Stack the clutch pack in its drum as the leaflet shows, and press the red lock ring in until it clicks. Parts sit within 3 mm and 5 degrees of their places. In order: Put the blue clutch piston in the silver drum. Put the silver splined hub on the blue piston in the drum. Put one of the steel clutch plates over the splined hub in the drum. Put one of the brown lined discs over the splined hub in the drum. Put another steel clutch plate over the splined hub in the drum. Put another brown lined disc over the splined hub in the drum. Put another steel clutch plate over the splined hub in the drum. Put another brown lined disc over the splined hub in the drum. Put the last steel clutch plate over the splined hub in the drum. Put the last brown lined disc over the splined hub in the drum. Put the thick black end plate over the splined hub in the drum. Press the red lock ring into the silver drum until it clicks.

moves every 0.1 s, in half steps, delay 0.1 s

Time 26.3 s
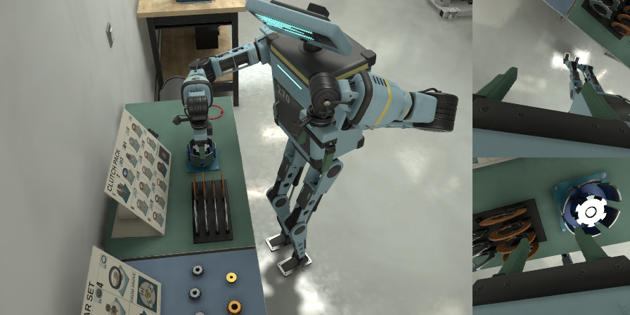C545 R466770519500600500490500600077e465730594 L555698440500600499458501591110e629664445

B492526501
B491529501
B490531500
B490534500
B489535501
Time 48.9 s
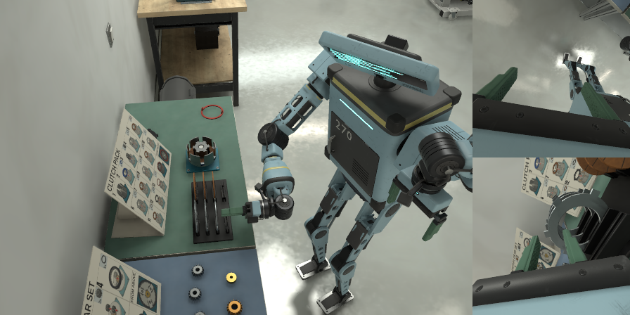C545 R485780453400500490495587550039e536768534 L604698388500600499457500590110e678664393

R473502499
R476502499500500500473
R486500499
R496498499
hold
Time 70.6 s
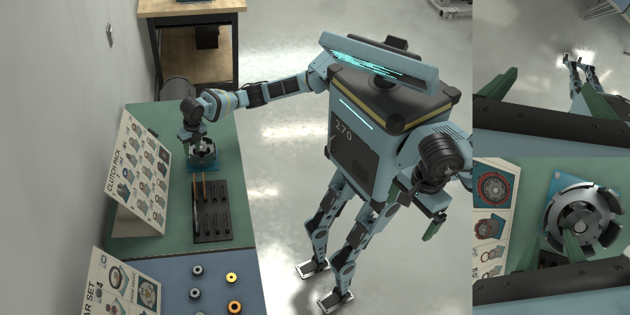C545 R454786533489599497580510559040e518750580 L604698388500600499457500590110e678664392

R532478462495500536500
R532478462495500536500
R531480463496500538500
R531478463496500538500
R533476465496500535500
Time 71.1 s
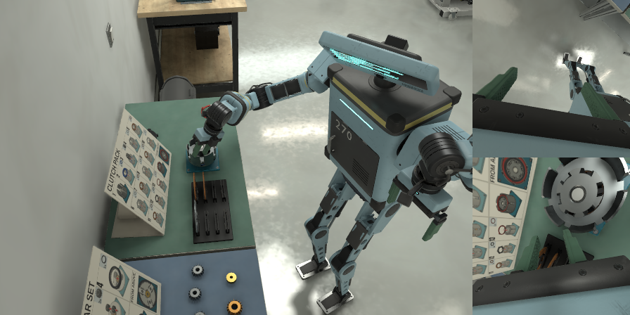C545 R462780524456589494572539557040e524758587 L604698388500600499457500590110e678664393

R531476463496500535500e512514507
R529480462496500538500e512514501
R527484462496502538500e512518497
R522490462496502538500
R519494462496500538500
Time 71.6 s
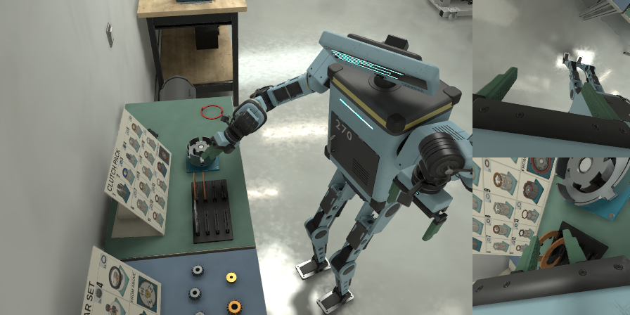C545 R469774515431571492556561555040e528763588 L604698388500600499457500590110e678664393

R515500461497500536500
R511506460497500536500
R505512461496500538500
R502518458496502538500e516526477
R499522459496502538500e514524473
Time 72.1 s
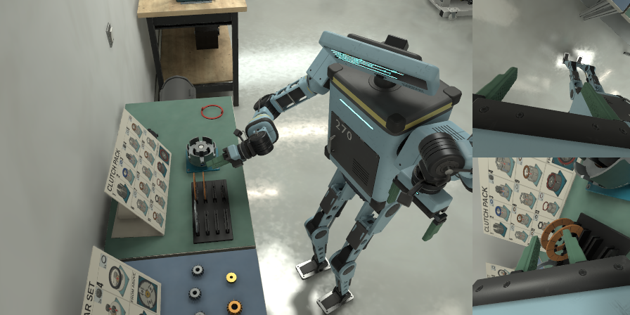C545 R473775504410543490532578553040e533770583 L604698388500600499457501590110e678664393

R498524458496500538500e516524469
R498526458496500538500e519524466
R496524459496500538500e517520462
R497522468497500530500e511516466
R500516477498500522500
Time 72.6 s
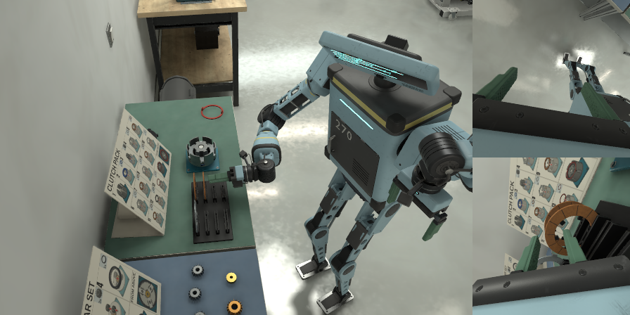C545 R472782492401507490501587550040e537776574 L604698388500600499457501590110e678664393

R500508487
hold
hold
hold
R490500500
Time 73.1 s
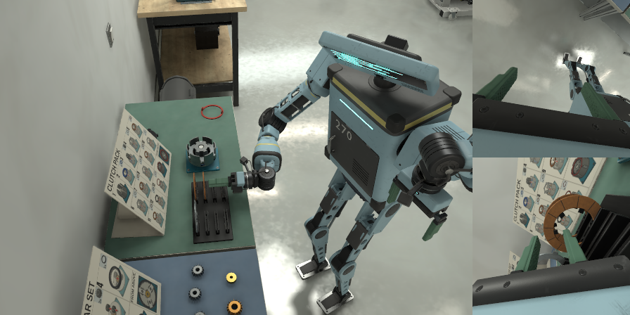C545 R472783490400500490495587550040e538777571 L604698388500600499457501590110e678664393

R478500498
R474500498500498500500
R478500498500498500473
R487498500
hold
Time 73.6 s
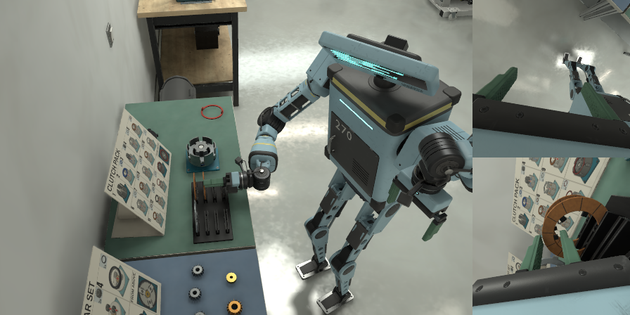C545 R467783489401500490495587550025e537776570 L604698388500600499457500590110e678664393

hold
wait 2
R500496500
R500484500
R500468500
R500450500e486486502
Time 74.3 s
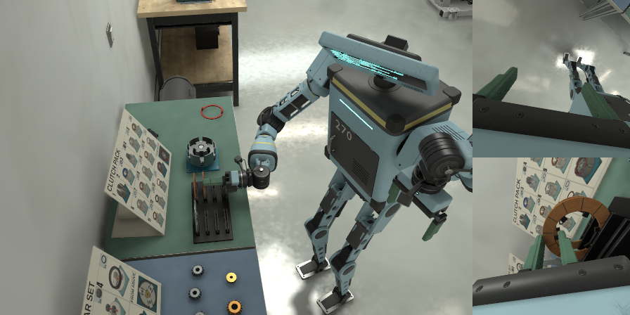C545 R467781489401500490495587550024e536776570 L604698388500600499457500590110e678664393

R499436502e480480502
R497440508502500494500e481480508
R491456518502502484500e483482515
R487474530503500477500
R482488539505500468500
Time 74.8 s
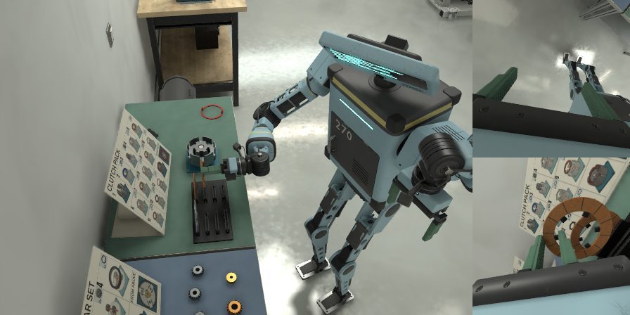C545 R466767492401508490502586550024e532772572 L604698388500600499457500590110e678664393

R483496545504500462500
R482496546504500462500
R483496545504500462500e479470527
R483496545505500461500e477466523
R483496545505500461500e481468518
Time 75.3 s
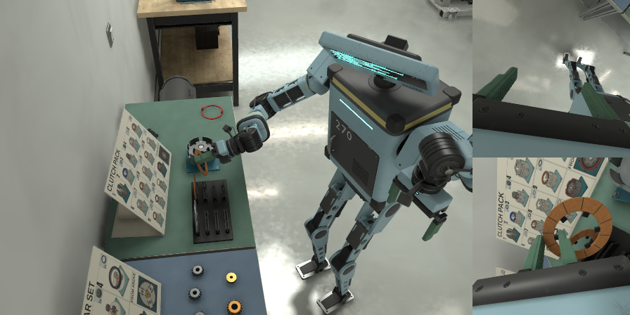C545 R461766504410542491531579553024e528766580 L604698388500600499457500590110e678664393

R486496545504500462500e483470515
R487500543504500462500
R487504543505500461500
R488508541505500461500
R489514540504502462500
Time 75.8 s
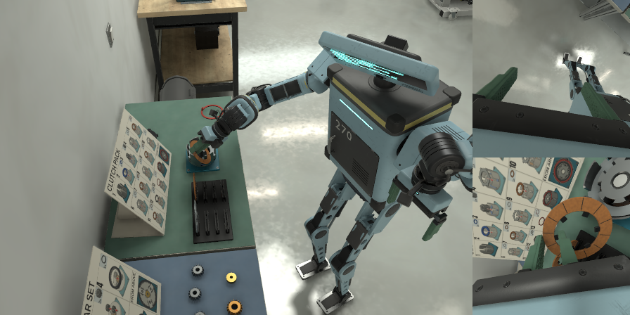C545 R457766516430571493556561556024e523758585 L604698388500600499457500590110e678664392

R491518541504502462500
R492522539504500462500
R492528537507500462500
R493530535507500462500
R494534534504500462500
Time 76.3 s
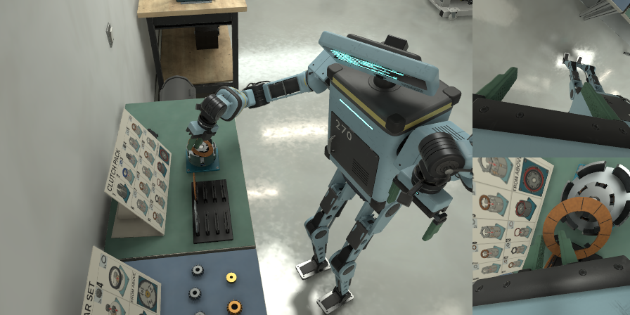C545 R455772526460591496574535558024e520753584 L604698388500600499457501590110e678664392

R494536534504500462500
R496538535504500462500
R496534535505502464500
R496528528505502471500
R497518518503500480500
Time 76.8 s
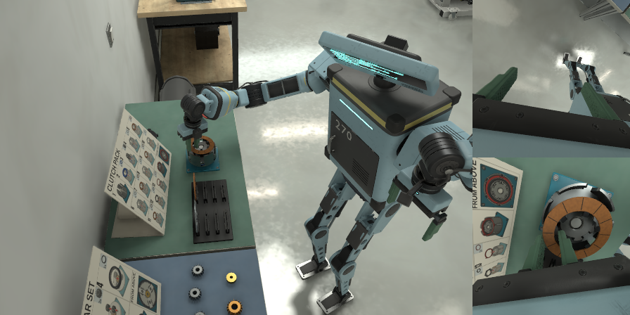C545 R454782535494600500581505558024e517749579 L604698388500600499457501590110e678664393

R500510510
R500502503500500497500
hold
hold
R500506500498500503500
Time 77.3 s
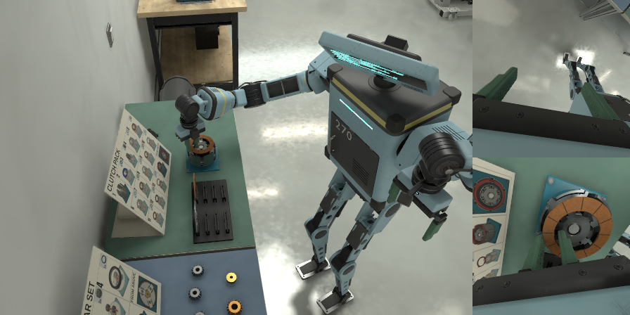C545 R454784537500600500581500558024e516748577 L604698388500600499457501590110e678664393

R500510500494500508500
R499510502
R499506502498500503515
R500504500500498500511
hold
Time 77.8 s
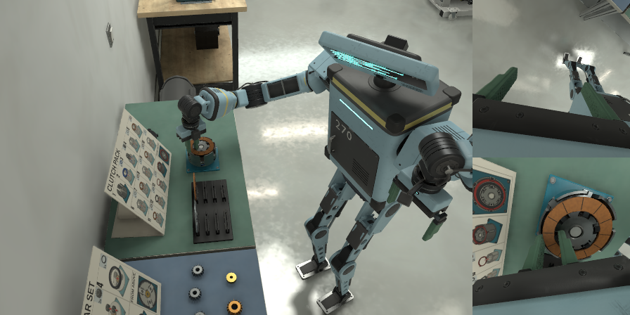C545 R453786537496600497581505558024e518750580 L604698388500600499457500590110e678664393

R501500498500500500500
R500500500
hold
hold
hold
R507494485499500507504e502500507
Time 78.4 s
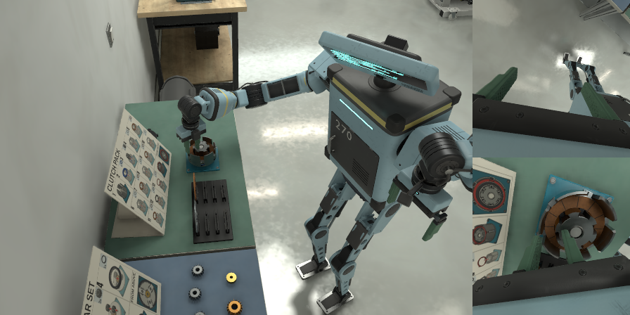C545 R453786537496600497581505559035e518750580 L604698388500600499457500590110e678664393

R513488467498500516500
R519482449498500526500
R526480437497500533500
R528474428496500535500
R528472428496500535500
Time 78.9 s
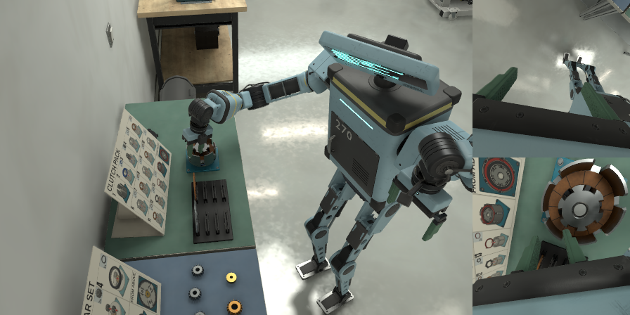C545 R456783529482598496579517558039e520754581 L604698388500600499457500590110e678664393

R528472428496502538500
R528472428496502538500
R528470428496500538500e502512474
R528472428496500538500e501510470
R525474428497500536500
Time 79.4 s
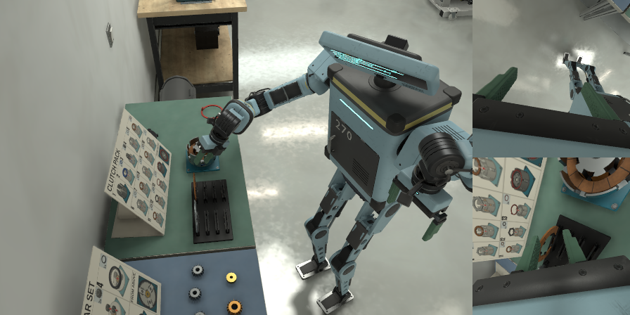C545 R465775507447584493567547557039e522759576 L604698388500600499457501590110e678664393

R521480428497500536500
R516484427496500538500
R514492427496500538500
R510500429496500538500e508510453
R504506430496500538500e510508455
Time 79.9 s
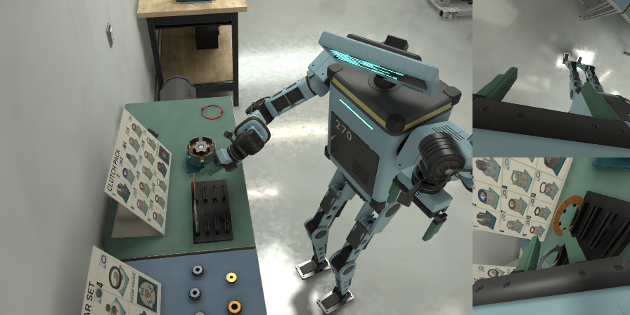C545 R470770488421561491547569555039e524763564 L604698388500600499457501590110e678664393

R498512428496500538500e514512450
R496518426495500536500e517514445
R494524427495500536500e520512442
R491526427496500538500e522508436
R490530429497500536500e527504430
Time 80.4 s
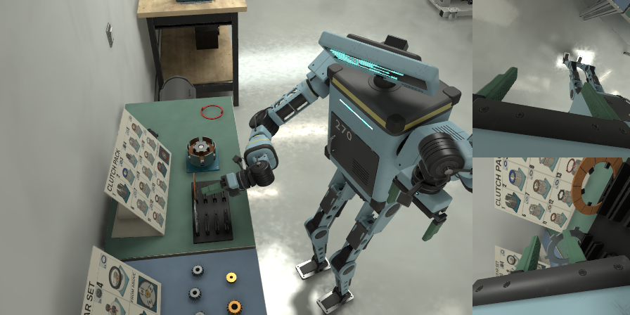C545 R469774468405530490521583551039e528766550 L604698388500600499457501590110e678664393

R490530431497500536500e530500425
R493522444498500529500e527496432
R495518461498500519500
R495510481497500510500
hold
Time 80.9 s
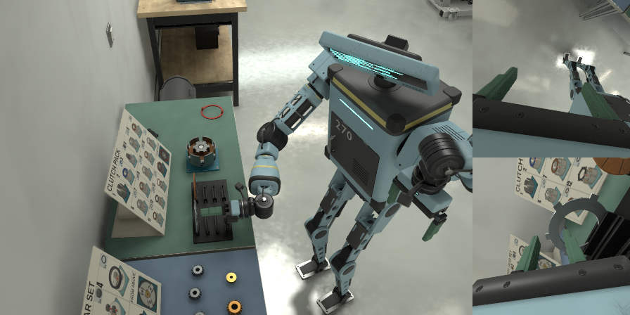C545 R468780453401503490498587550039e535765532 L604698387500600499457501590110e678664393

hold
R499502502501500498500
R500502500
R498500499
R490502500
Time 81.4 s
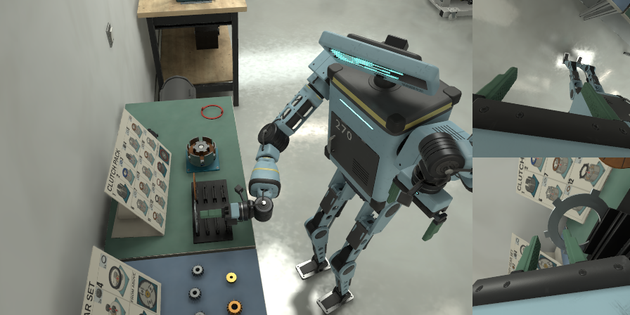C545 R467781451400500490495587550039e536765531 L604698388500600499457501590110e678664393

R478502498
R474502498501502498500
R478502498501502498473
R488500499
hold
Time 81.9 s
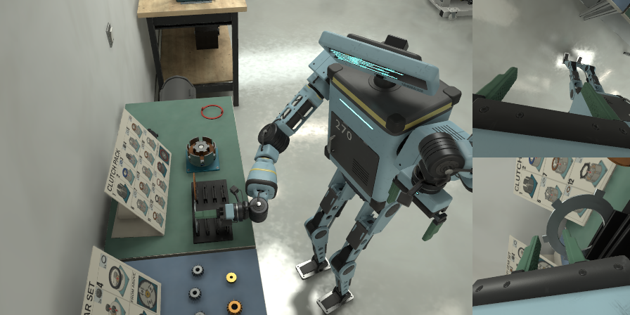C545 R463781451400501491497587550031e535764528 L604698388500600499457500590110e678664393

hold
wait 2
R499496502
R500484500
R498468499
R498448499
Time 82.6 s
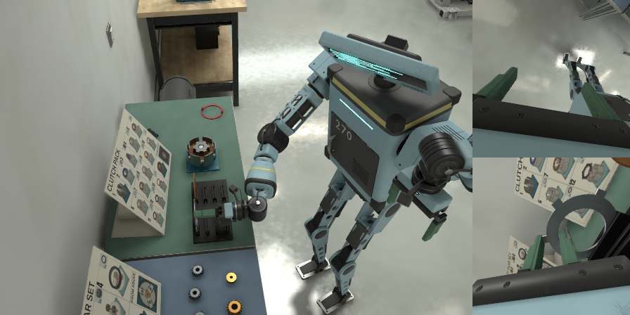C545 R462779451400501491497586550026e535763529 L604698388500600499457500590110e678664393

R500434503e475482516
R502440514502498494500
R501454531503500487500
R501470554501500476500
R503486571503500467500
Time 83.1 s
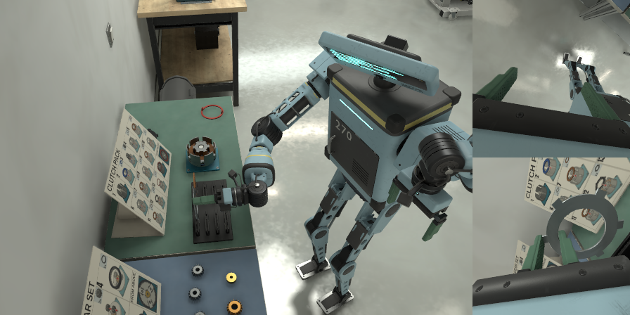C545 R462765455401509491503586551026e529760535 L604698387500600499457500590110e678664392

R504494579505500464500e476498570
R503492581504500462500
R503492581504502462500
R506496581505502461500
R504496579505500461500e485488555
